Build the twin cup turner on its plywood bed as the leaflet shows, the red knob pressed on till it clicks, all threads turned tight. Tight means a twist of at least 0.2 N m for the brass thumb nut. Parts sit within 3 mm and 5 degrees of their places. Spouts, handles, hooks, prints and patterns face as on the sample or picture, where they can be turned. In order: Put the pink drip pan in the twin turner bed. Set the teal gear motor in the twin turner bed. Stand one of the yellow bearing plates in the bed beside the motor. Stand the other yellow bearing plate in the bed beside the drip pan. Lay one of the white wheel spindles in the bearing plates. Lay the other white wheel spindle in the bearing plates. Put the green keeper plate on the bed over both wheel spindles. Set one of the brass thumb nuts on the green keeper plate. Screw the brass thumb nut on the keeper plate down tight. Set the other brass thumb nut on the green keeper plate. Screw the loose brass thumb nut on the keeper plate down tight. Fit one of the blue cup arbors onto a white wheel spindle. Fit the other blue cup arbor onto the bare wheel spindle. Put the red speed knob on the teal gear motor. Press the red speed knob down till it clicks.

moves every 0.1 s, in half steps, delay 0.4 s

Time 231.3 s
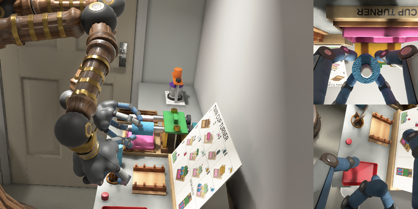C526 R478663462528582550587500451045t500468679i609500679m500532679r526500613e457564522 L493681567593537503472566570059t500540677i539500677m500461677r460500677e457569615

Li501500501
L486498502
L469498501
L457498502e502514498
L449500500
L453500501
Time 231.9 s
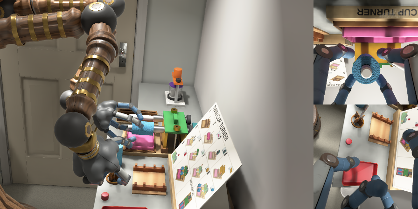C526 R478663462528582550587500451045t500468679i609500679m500532679r526500613e457564522 L493681567593537503472566570072t500546678i546500679m500454679r455500678e457569615

L460498500
L475500502
L490500502
hold
hold
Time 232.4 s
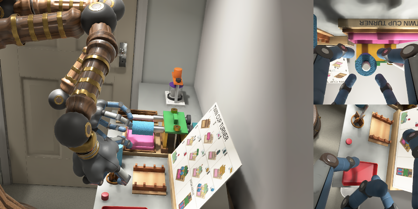C526 R478663462528582550587500451045t500468679i609500679m500532679r526500613e457564522 L481681567593537502472566570072t500546678i546500679m500454679r455500678e458572612

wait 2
L480498501498498502500t500504500i504500500m500495500r495500500
L465494501495496507500t500506500i506500500m500494500r493500500
L474490498490492513500
L488486496485488518500m500497500
L497484495482486524500
